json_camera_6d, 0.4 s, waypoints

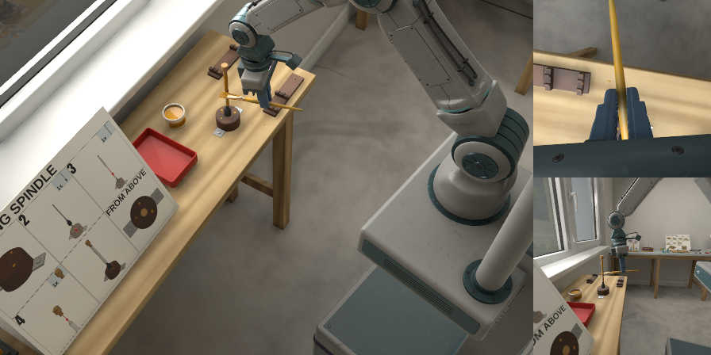R -2 -177 1511, 13 58 80, -29 79 -53, 9. Base. Camera 1276, -1 -56 -83
{"arm": {"position": [-0.002, -0.177, 1.511], "rotation": [0.947, 0.163, -0.278, -0.293, 0.795, -0.531], "gripper": 0.009}, "base": [0.000, 0.000, 0.000]}

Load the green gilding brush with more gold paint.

{"arm": {"position": [-0.002, -0.170, 1.522], "rotation": [0.947, 0.164, -0.278, -0.293, 0.795, -0.531], "gripper": 0.000}, "base": [0.001, 0.000, 0.000]}
